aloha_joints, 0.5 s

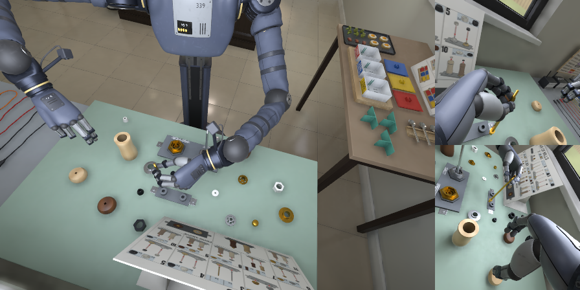R joints 114 79 -120 114 104 -46 -22, 471 -303 193, 0 0 -100, 64 77 0, 68, tips 15 5 124, 24 88 125, 7 88 125, -10 40 66, -22 39 59. L joints 42 18 -44 82 88 -46 26, 573 -73 173, -34 -85 -41, -93 37 0, 0, tips 16 -42 124, 22 -59 124, 5 -55 122, -10 -41 66, -21 -39 59. Torso joints 770. Base. Camera 847 41 711, -55 8 -83, 1 100 9
[0.741, 0.319, -0.765, 1.423, 1.529, -0.803, 0.452, 0.00, 0.016, -0.042, 0.124, 0.022, -0.059, 0.124, 0.005, -0.055, 0.122, -0.010, -0.041, 0.066, -0.021, -0.039, 0.059, 1.983, 1.374, -2.103, 1.985, 1.823, -0.810, -0.391, 0.71, 0.015, 0.005, 0.124, 0.024, 0.088, 0.125, 0.007, 0.088, 0.125, -0.010, 0.040, 0.066, -0.022, 0.039, 0.059, 0.770, 0.000, 0.000, 0.000]

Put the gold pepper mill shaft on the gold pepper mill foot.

[0.795, 0.305, -0.746, 1.397, 1.779, -1.134, 0.223, 0.00, 0.015, -0.052, 0.120, 0.021, -0.055, 0.122, 0.005, -0.049, 0.119, -0.010, -0.040, 0.065, -0.021, -0.039, 0.059, 1.983, 1.374, -2.103, 1.986, 1.823, -0.810, -0.391, 0.71, 0.015, 0.005, 0.124, 0.024, 0.089, 0.125, 0.007, 0.088, 0.125, -0.010, 0.040, 0.066, -0.021, 0.039, 0.058, 0.770, 0.000, 0.000, 0.000]
